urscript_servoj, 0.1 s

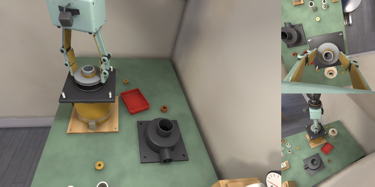R joints 35 42 93 0 45 164, 705 -482 233, 0 0 -100, 33 94 0, 98. Torso joints 166. Camera 250 -584 581, 70 -14 -70, -10 -99 9
servoj([0.6190, 0.7248, 1.6277, -0.0028, 0.7910, 2.8580])
rq_move(113)
set_torso([0.166])

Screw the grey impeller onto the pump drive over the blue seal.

servoj([0.6189, 0.7264, 1.6245, -0.0026, 0.7930, 2.9365])
rq_move(126)
